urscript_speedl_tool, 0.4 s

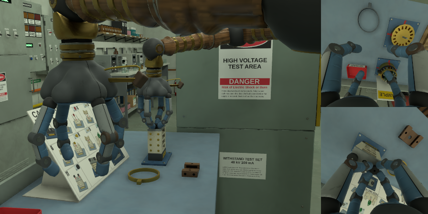R -27 280 1266, 0 100 0, -41 0 -91, 20, tips 0 -20 177, 20 -1 178, 1 20 177, -20 0 177. L -145 195 599, 0 100 0, 68 0 -73, 99, tips 0 59 179, 60 0 179, 0 -59 179, -59 0 179. Camera 1274, 0 17 99, 100 2 0

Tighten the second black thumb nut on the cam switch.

speedl(in_tool([0.000, 0.001, 0.000, 0.00, -0.01, 1.83]), a=5) # right
rq_move(248) # right
set_thumb([0.000, 0.000, 0.000]) # right
set_index([0.000, 0.000, 0.000]) # right
set_middle([0.000, 0.000, 0.000]) # right
set_ring([0.000, 0.000, 0.000]) # right
speedl(in_tool([0.000, 0.000, 0.000, 0.00, 0.00, 0.00]), a=5) # left
rq_move(125) # left
set_thumb([0.000, 0.000, 0.000]) # left
set_index([0.000, 0.000, 0.000]) # left
set_middle([0.000, 0.000, 0.000]) # left
set_ring([0.000, 0.000, 0.000]) # left
